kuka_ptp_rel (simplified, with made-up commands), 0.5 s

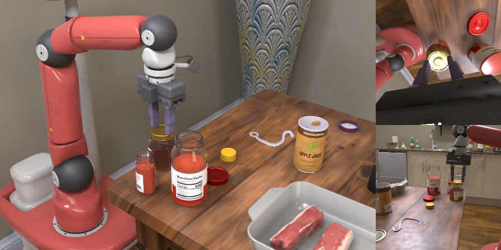R joints 14 -8 20 87 3 101 100, 377 54 111, 0 0 -100, 100 -8 0, 41. Torso joints 177. Camera 1037 -620 649, -57 66 -50, 76 65 -1

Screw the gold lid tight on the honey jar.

PTP_REL {A1 -1.08, A2 1.48, A3 1.22, A4 -7.70, A5 -2.10, A6 4.54, A7 -0.72}
GRIP(42.7)
